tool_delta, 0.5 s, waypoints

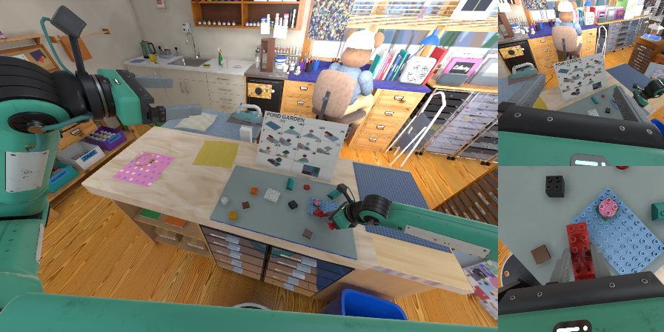R 315 631 343, -29 88 37, 78 0 62, 30. L -145 144 357, 69 26 68, 66 17 -73, 110. Base. Camera 695, 0 70 71, 100 0 0

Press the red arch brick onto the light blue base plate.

R519518513519501464490 L500500500 B500500500
